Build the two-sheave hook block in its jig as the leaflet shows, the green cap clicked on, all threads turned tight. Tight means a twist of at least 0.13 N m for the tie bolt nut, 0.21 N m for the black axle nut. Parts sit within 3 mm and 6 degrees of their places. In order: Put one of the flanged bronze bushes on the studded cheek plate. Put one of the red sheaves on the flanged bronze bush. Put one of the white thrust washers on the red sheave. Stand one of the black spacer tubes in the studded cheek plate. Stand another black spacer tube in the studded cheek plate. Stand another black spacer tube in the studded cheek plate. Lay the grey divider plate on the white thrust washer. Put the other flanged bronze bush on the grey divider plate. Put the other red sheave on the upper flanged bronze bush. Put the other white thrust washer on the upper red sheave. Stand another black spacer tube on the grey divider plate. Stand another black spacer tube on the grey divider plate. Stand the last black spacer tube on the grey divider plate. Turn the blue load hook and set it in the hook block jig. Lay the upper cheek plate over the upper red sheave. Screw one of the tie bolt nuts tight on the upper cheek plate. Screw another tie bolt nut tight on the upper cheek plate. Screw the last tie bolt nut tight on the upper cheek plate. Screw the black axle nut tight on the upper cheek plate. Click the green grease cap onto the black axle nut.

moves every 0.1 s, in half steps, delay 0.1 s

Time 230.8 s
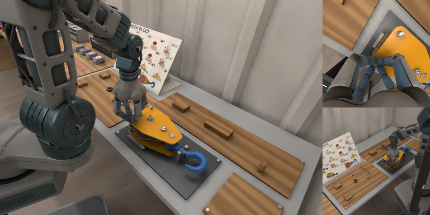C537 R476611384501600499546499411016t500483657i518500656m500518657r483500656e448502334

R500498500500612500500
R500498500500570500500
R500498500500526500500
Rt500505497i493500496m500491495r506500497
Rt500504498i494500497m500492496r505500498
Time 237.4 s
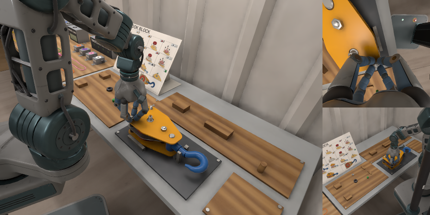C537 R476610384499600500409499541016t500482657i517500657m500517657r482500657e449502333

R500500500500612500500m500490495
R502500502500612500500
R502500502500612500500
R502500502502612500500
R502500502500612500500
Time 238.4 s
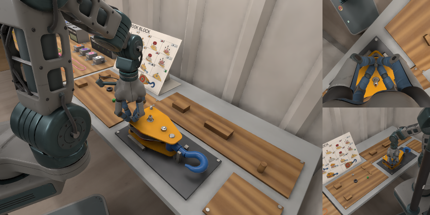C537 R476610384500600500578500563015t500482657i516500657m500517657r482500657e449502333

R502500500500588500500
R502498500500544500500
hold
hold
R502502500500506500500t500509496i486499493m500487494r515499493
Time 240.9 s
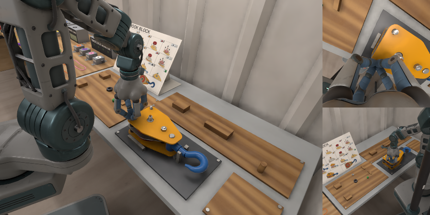C537 R477610384501600500544500410004t500488653i508500653m500511654r487500654e448502334

hold
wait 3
R500498502
R500496502t500507496i487500491m500485490r516500490
R500494502t500496501i504500500m500501499r500500499
R500492502t500488504i516500504m500512503r489500503
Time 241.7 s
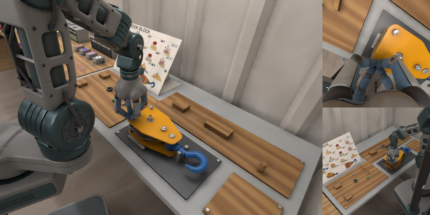C537 R477609384500600500546500411004t500488654i508500653m500511654r488500654e448502334

R500492502t500487504i517500505m500515504r486500504
R500492500i513500504r487500504
R498474506500498500500m500506502r494500502
R494456520500492500500
R485454556500476500500i501500500
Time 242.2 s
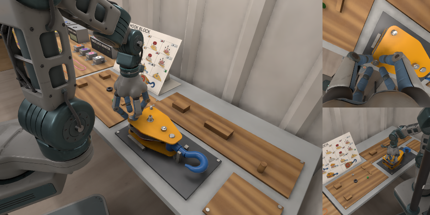C537 R477606385501600500546500411031t500475658i524500658m500525657r474500658e447501332

R479464590500458502500
R470482616498444502500
R468498626498436500500
R466512630500432500500
R466520628502430500500
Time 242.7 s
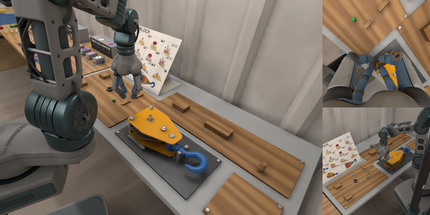C537 R471598409500600499577499436032t500475658i525500658m500525658r474500658e449502348

R468526628502430500500
R468528628502430500500
R468534626502430500500
R468538624502432500500
R468542622502434500500
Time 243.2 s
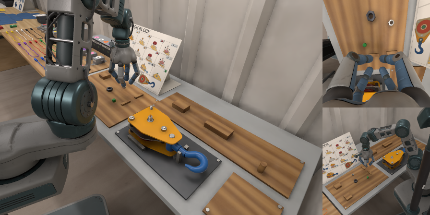C537 R462605442500600499600500496032t500475658i525500658m500525658r474500658e449510379

R470546618502438500500
R477548594502456498500e487558584
R485544566504478498500e493550556
R494526532504492500500e498524526
R500508510e500504508
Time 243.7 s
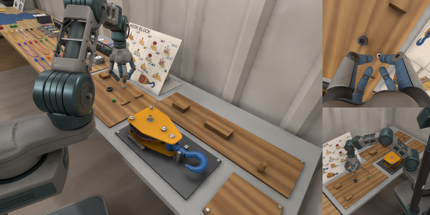C537 R455617469500600499592500540032t500475658i525500658m500525658r474500658e446525403

Re500496498
hold
R502500498500502500500
R502504500500510500500
R502508500500516500500
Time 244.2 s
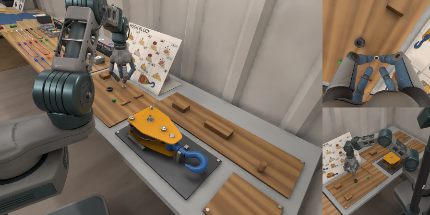C537 R455618470500600500591500540032t500475658i525500658m500525658r474500658e446525404

R502512500500518500500
R504514498500518500500
R502522498500512500500
R502532500
R500536500
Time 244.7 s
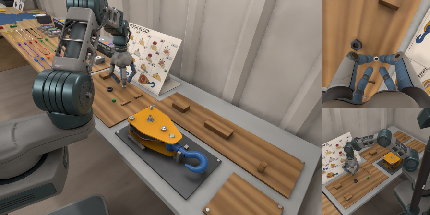C537 R455622470500600500596500527032t500475658i525500658m500525658r474500658e446526405

R500532500
R500522500
R500514500
hold
hold
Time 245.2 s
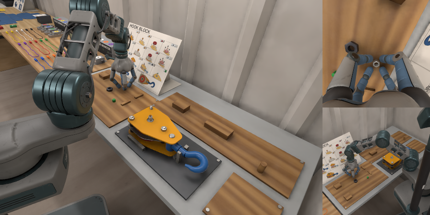C537 R455629470500600500596500527032t500475658i525500658m500525658r474500658e446529408

R500502500t500505500i495500500m500495500r506500500
hold
Rt500506500i495500500m500494500r506500500
Rt500506500i495500500m500494500r506500500
Rt500505500i495500500m500494500r506500500
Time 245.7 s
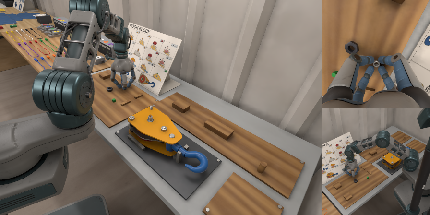C537 R455629470500600500596500527021t500480658i520500658m500520658r479500658e446529408

Rt500506500i495500500m500494500r506500500
Rt500502499i497500499m500497499r503500499
Rt500505497i493500496m500492496r507500496
Rt500508495i488500493m500488493r512500493
Rt500509495i487500493m500486493r513500493
R500498498m500487493
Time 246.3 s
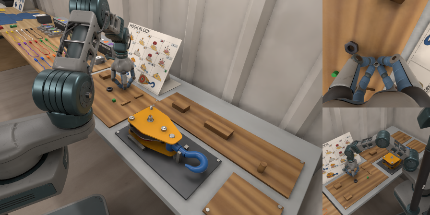C537 R455629470500600500596500527015t500484658i518500658m500518658r483500658e446529408

R502472496500492500500i488500494
R506444490500478500500
R514428472500446500500
R525426454500416500500
R533434442500396500500
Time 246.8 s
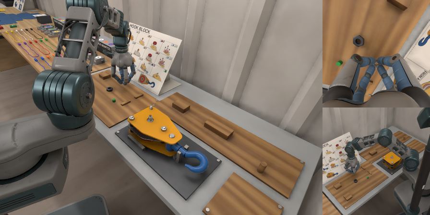C537 R457619468500600500589500545015t500484657i517500657m500518658r483500658e447524403

R535446434498388500500e521472430
R539460429498386500500
R541466425498386500500
R543472425498386500500
R541476425498386500500
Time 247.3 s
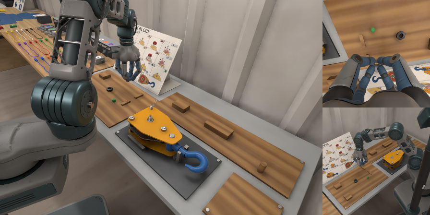C537 R466606450500600501511499599015t500484657i517500657m500518658r483500658e452515384

R543482423498386500500
R545484421498386500500
R545488421498386500500
R543492421500386500500
R543496421500386498500
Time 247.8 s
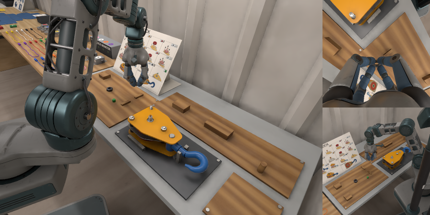C537 R478601430500600500420500560015t500484657i517500657m500518658r483500658e456510366

R545498419500386498500
R545502419498388500500
R545508421498398500500
R539516431498426500500
R529522444500458500500
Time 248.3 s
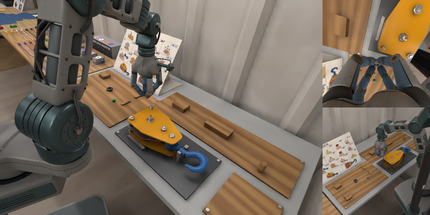C537 R490601408500600501406500465015t500484657i517500657m500518658r483500658e458507350

R516516470500482500500
hold
hold
hold
R500504500
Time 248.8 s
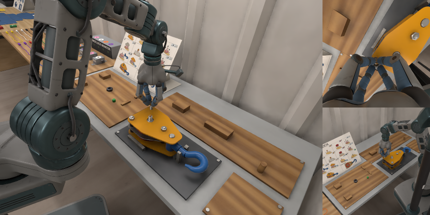C537 R494604401500600500415500447015t500484657i517500657m500518658r483500658e459507346

R502508502
R502512502
R502514500
R500514500
R500514500
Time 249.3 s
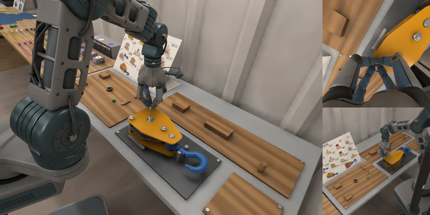C537 R494606401500600500415500447015t500484657i517500657m500518658r483500658e459508347

R500510500
R500508500500506498500
R500504500500548498500
R502502500500592500500t500507497e502506498
R502502500500614500500
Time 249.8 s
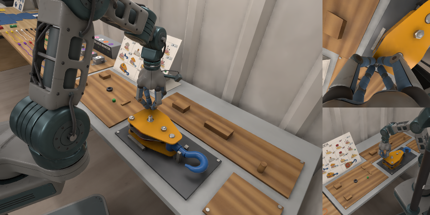C537 R494609401501600500409501459014t500484657i517500657m500518657r483500658e460508348

R500502500502620500500
R500504500502620500500
R500502500500618502500
R502502500500620502500
R500504500500620500500
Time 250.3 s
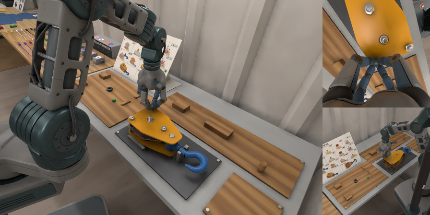C537 R494609401501600500420500559015t500484657i517500657m500518657r483500657e460508348

R500502500500618500500
R500502500500618500500
R500502500500618500500
R500502500500620500500
R500502500502620500500
